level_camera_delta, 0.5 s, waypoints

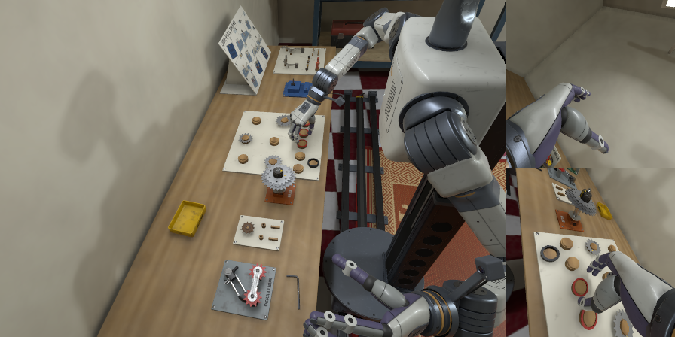R 118 835 915, -2 100 -2, -83 -3 -56, 54, tips 15 12 125, 23 80 125, 6 80 125, -10 40 66, -22 39 60. L 66 442 167, -86 -14 49, 42 35 84, 96, tips 15 12 123, 21 -106 124, 4 -106 125, -13 -107 122, -28 -104 102. Base. Camera 890, -7 74 67, 100 9 0

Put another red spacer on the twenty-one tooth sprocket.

R500506500500500500497t500502500i500500500r501500499l501500499 L500500500 B500500500
